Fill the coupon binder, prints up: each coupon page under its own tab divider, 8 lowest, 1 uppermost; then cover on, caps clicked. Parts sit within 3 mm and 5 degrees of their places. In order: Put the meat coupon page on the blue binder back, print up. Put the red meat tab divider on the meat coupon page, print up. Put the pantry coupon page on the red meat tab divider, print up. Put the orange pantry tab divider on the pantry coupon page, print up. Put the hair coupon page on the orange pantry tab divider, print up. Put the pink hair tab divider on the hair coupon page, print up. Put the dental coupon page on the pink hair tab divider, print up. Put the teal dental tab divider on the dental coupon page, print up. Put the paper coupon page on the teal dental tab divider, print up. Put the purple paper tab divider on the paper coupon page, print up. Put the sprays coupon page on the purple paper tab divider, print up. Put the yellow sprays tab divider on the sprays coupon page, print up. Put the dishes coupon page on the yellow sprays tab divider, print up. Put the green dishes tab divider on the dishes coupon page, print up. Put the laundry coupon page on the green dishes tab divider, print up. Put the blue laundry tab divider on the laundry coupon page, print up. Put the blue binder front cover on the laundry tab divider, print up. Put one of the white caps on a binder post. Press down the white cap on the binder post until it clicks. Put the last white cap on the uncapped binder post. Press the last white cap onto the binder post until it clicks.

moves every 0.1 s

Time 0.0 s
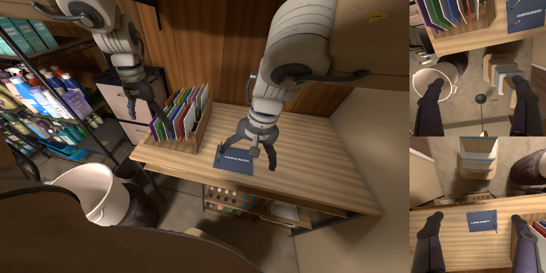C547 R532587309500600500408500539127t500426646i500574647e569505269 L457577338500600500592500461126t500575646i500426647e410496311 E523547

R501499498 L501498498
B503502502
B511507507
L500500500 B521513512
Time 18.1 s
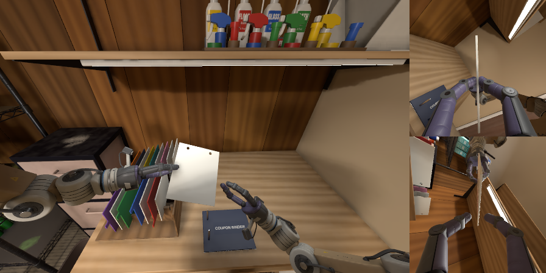C532 R520596325424448538531419451024t500479646i500520647e608599268 L478578328593509535526417451000t500507645i500493646e386528284 E498532

Le505502505
L499500498500500499500
L500500499
Rt500505500i500495500
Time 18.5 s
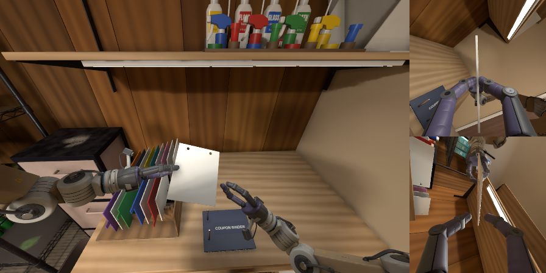C532 R520597325424448538531419451024t500479646i500520647e609599268 L478579328593508535525417451000t500507645i500493646e388529285 E498532

R497495500501501499500
R492490500502501498500t500505500i500495500
R487486503t500505500i500495500
R484485507t500505500i500495500
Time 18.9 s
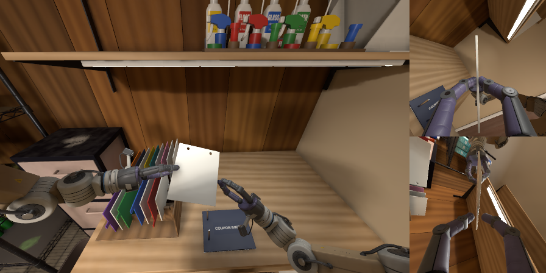C532 R516593327423448538530419449012t500486646i500514647e608597270 L478579328593508535526417451000t500507645i500493646e388529285 E498532

R485489506t500505500i500495500
R490492504t500505500i500495500
R495495501t500505500i500495500
Rt500505500i500495500
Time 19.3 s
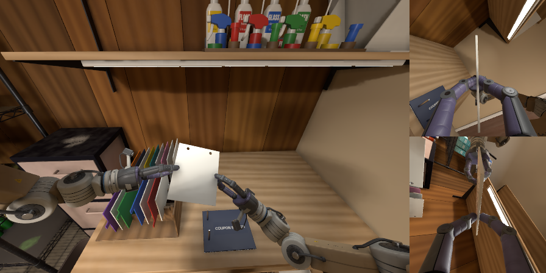C532 R512590329423449538530419449002t500491646i500510647e606597273 L478579328593508535525417451000t500507645i500493646e388529285 E498532

Rt500504498i500494497
R500498499t500514492i500478488
Rt500523485i500465476
Rt500527482i500461471
Rt500526483i500462472 Lt500478487i500533478
Lt500491496i500514494
Rt500525484 Lt500501500i500499500
Lt500503500i500497500
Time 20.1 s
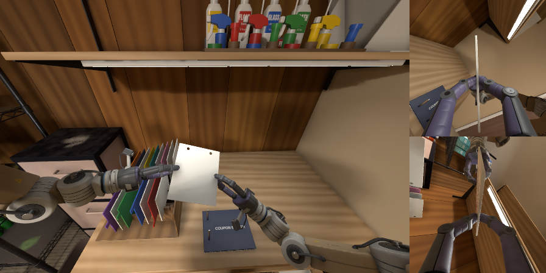C532 R512590329423448538530419449000t500494645i500508646e606597273 L478579328593508535525417451000t500507645i500493647e388529285 E498532

Lt500505500i500496500
Lt500506500i500495500
Li500495500
Lt500502500i500497500
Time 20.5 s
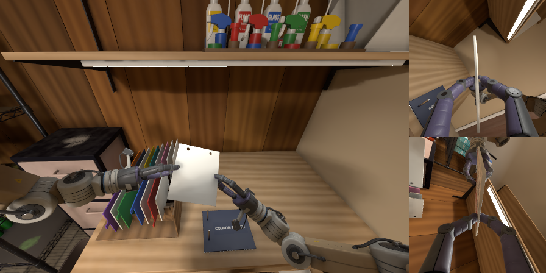C532 R512590329423449538530419449000t500494645i500508646e606597273 L478579328593508535525417451010t500514646i500487647e388529285 E498532

Li500499500
L500499498
L498499498
L490498495e490501492
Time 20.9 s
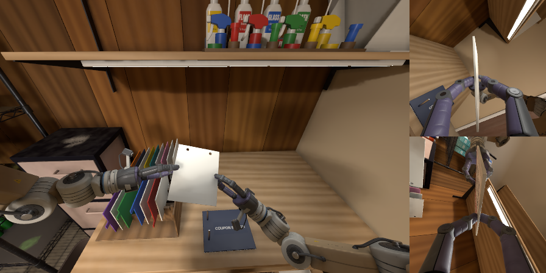C532 R512590329423449538529419449000t500494645i500508646e606597273 L477579328593508535525417451012t500514646i500486647e387529285 E498532

R501499498501501499500 L481497491e480502483
R501500497505502496500 L477497489e480500481
R503502497509504491500 L478496490e484499483
R506506496516507484500e513482508 L487497494
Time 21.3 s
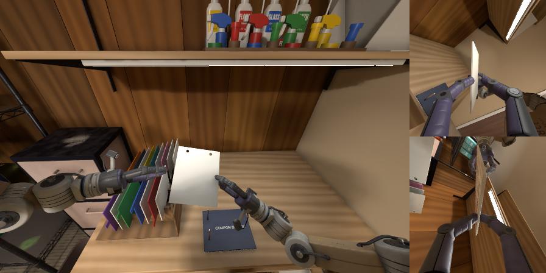C532 R513591328420453536519422440000t500494645i500508646e608595274 L468578325593508535525417451012t500514646i500486647e380528277 E498532

R508508495522510478500
R508509494524511476500 L501499499
R508510493525512474500
R508509492526511474500
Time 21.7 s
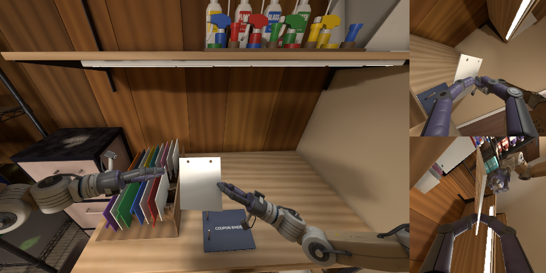C532 R516596326412471537482448417000t500494645i500508646e616585276 L468578324593508535525417451012t500514646i500486647e378528276 E498532

R508509492526511473500
R508511493526511474500
R507512492526511474500
R506514491526512474500e508490498
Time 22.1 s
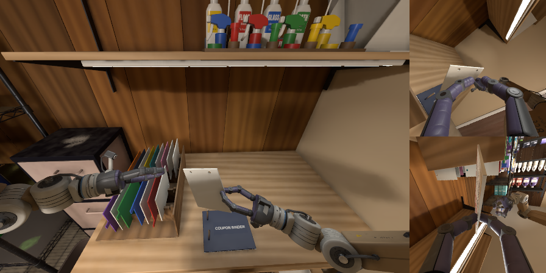C532 R519602323411490545456494411000t500494645i500508646e623577274 L468578324593508535525417451012t500514646i500486647e378528276 E498532

R506517490526512474500
R506520490526511474500
R505523489526511474500
R505525488527512474500
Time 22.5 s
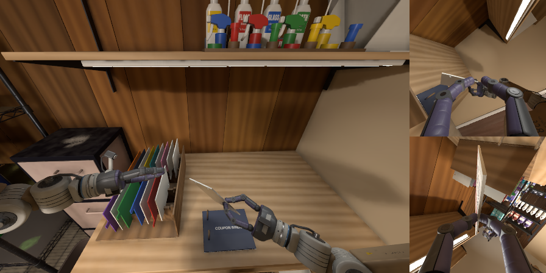C532 R521611320417503556449539423000t500494645i500508646e624578272 L468578324593508535525417451012t500514646i500486647e378528276 E498532

R504528487526512474500
R504530487526512473500
R504530487526512474500e478534490
R503531487526512474500e474537486
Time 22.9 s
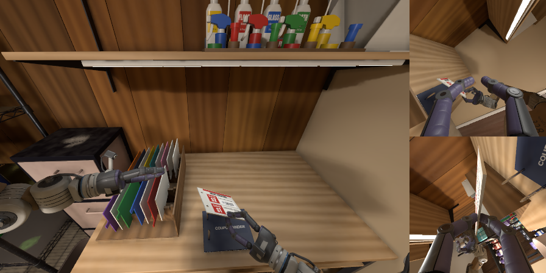C532 R524626315433508574465585460000t500494645i500508646e618591268 L468578324593508535525417451012t500514646i500486647e378528276 E498532

R503530487526511474500e474539474
R503531488525511475500e474538463
R504532489523511477500e472535459
R503529492516508484500e476525466
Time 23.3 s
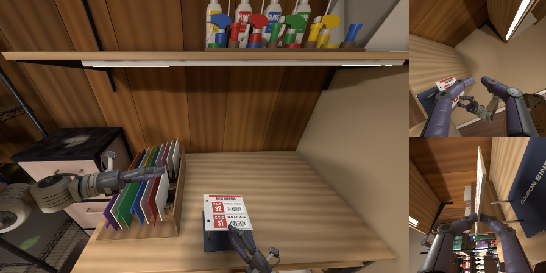C532 R525640311447501585495600496000t500494645i500508646e607607254 L468578325593508535525417451012t500514646i500486647e379528277 E498532

R502525495508504492500e482516476
R501515498503502497500e490507488
hold
hold
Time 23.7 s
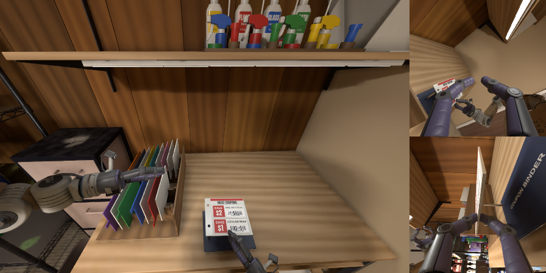C532 R526645310449500586500600500000t500494645i500508646e602611247 L468578325593508535525417451012t500514646i500486647e379528277 E498532

hold
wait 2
L500499499
L498499500500499501500
L494499502500498502500
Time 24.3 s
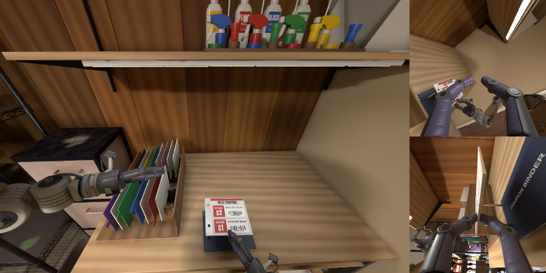C532 R526645310449500586500600500000t500494645i500508646e602611247 L468578325593508536526417451012t500514646i500486647e379528276 E498532

L489499505501497504500
L484500507501496506500
L479499509501495507500
L473499511501493508500e490491482
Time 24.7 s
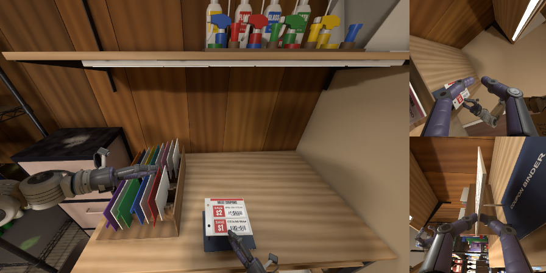C532 R526645310449500586500600500000t500494645i500508646e602611247 L462579328591514540534419451012t500514646i500486647e376524272 E498532

L467499513501491508500e487491477
L462498513500490508500e488491475
L458497512499488508500e488491472
L453496512499486509500e488491469
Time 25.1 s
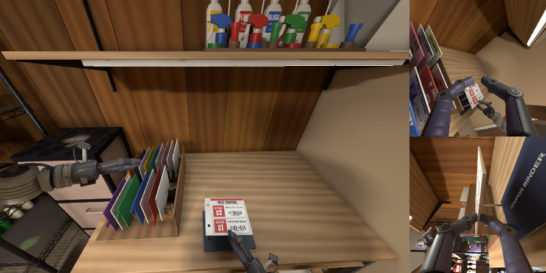C532 R526645310449500586500600500000t500494645i500508646e602611247 L444578335580525554551425458012t500514646i500486647e371521261 E498532

L452496509499486507500e488496469
L450497507498486506500e487501467
L451498505497485504500e487506466
L453500502496485502500e488510467
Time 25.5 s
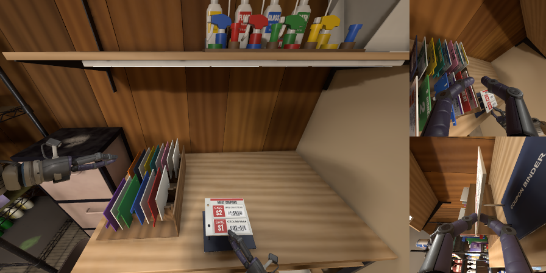C532 R526645310449500586500600500000t500494645i500508646e602611247 L421578339565533569565429473012t500514646i500486647e365521246 E498532

Rt500525485i500461472 L459503499495486500500e489516469
L464506497494487499500e490520472
L473509496493489497500e492524479
L482512496492491496500e493529484
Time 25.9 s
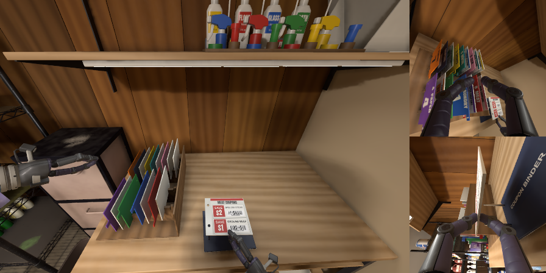C532 R526645310449500586500600500000t500494645i500508646e602611247 L405581339552538576566426491012t500514646i500486647e361530234 E498532

L492514497492494495500e494532489
L502513499492496494500e496531497
L511513500492499494500e497530504
L519512501492502495500
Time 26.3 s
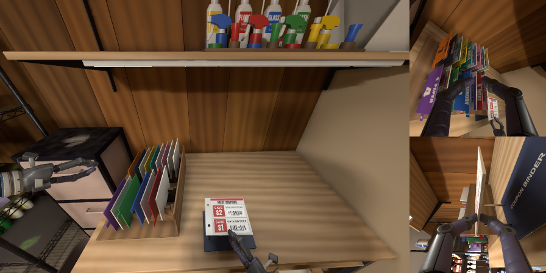C532 R526645311449500586500600500000t500494645i500508646e602611248 L405588339551542575560420504012t500514646i500486647e359543232 E498532

L525510501492504497500
L529507501492506498500e502524520
L531504501493507499500e503514524
L532501501493508501500e505510527
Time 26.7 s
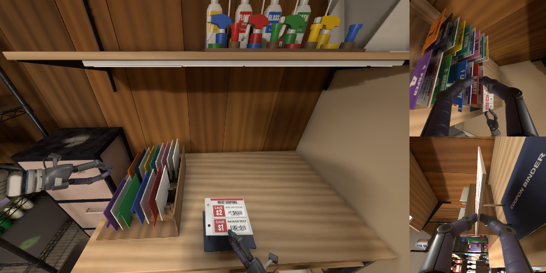C532 R526645310449500586500600500000t500494645i500508646e602611247 L416593340559548565557418509012t500514646i500486647e360552240 E498532

L531499500494509503500e506507528
L529497499494509505500e507503528
L527495498495509506500e508500529
L523495497496508507500e508497527
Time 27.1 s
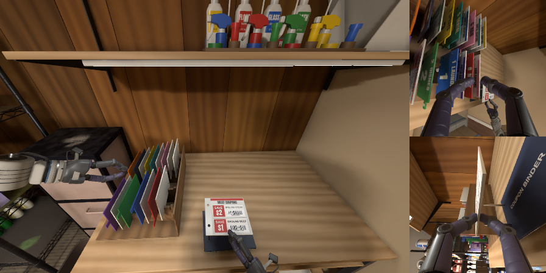C532 R526645310449500586500600500000t500494645i500508646e602611247 L427593339563556554562422509012t500514646i500486647e363554251 E498532

L519495497496507507500e508494523
L515495496497507507500e507490521
L512494496498506507500
L509495497498504507500
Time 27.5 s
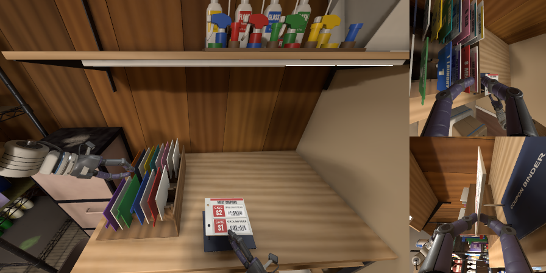C532 R526645310449500586500600500000t500494645i500508646e602611247 L435592338562566543571430505012t500514646i500486647e365550260 E498532

L507495498498503506500
L505496498499503504500e504492510
L503497498500502503500
L501497498500501502500
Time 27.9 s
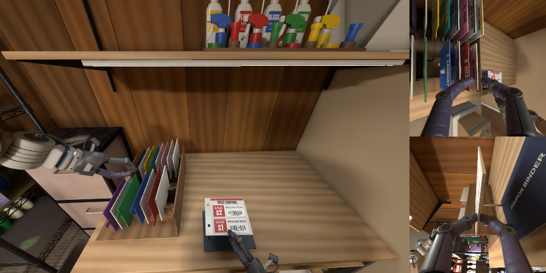C532 R526645310449500586500600500000t500494645i500508646e602611247 L437591337559571540576435503012t500514646i500486647e367548263 E498532

L501498498
hold
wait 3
L502498498
hold
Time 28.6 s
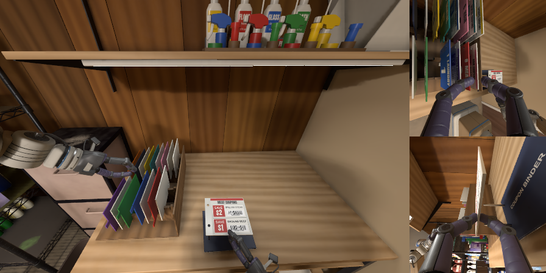C532 R526645310449500586500600500000t500494645i500508646e602611247 L437590337558571539577436503012t500514646i500486647e367547264 E498532

L502498499
hold
hold
L506502502500500508500
L512507507499500516500
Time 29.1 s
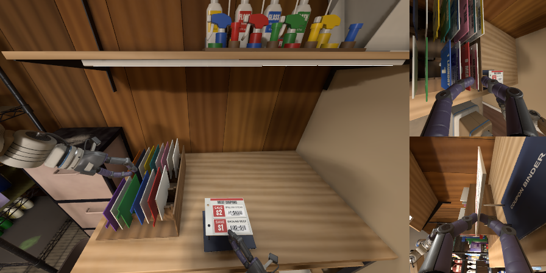C532 R526645310449500586500600500000t500494645i500508646e602611247 L438591338555573539579439503012t500514646i500486647e369547266 E498532

L520512513499500526500
L525515516499500533500e555471559
L527518517499500536500e572459558
L524520516499499535500e579459547
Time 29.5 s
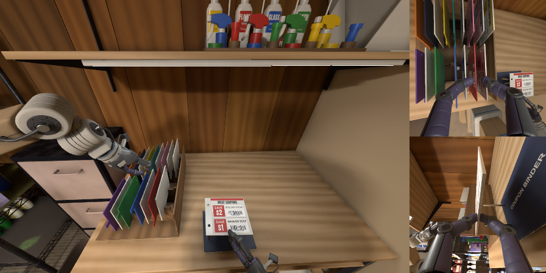C532 R526645310449500586500600500000t500494645i500508646e602611247 L446599344520591537597477503012t500514646i500486647e390536288 E498532

L514521510500499524500e559476528
L505520503501499512500e532492513
L500514499e512500505
hold
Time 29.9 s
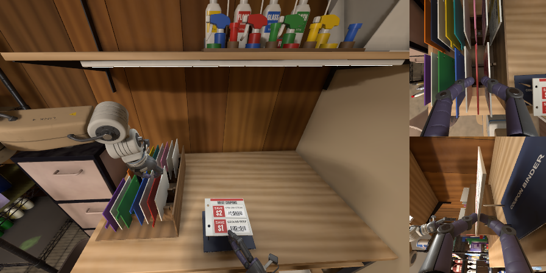C532 R525645310449500586499600500000t500494645i500508646e601611247 L449607347498593537600500504012t500514646i500486647e406530296 E498532

hold
hold
R501502499498498498500 L499507499500500497500e493504498
R502506498496497496500 L497515499500501493500e485510496
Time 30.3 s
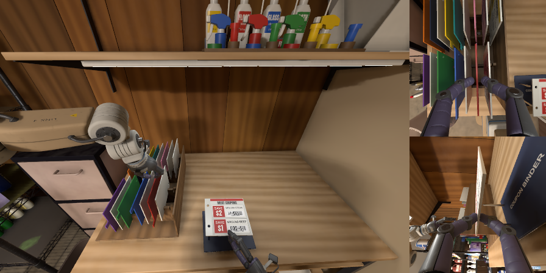C532 R525646310448501586501600499000t500494645i500508646e602611247 L449609347500593537600498504012t500514646i500486647e405531296 E498532

R501510498496498497500 L496518499501501493500
R500512499497499499500 L497516499501500494500
R500514499497500500500 L498514498
R500516499497500500500 L499511498
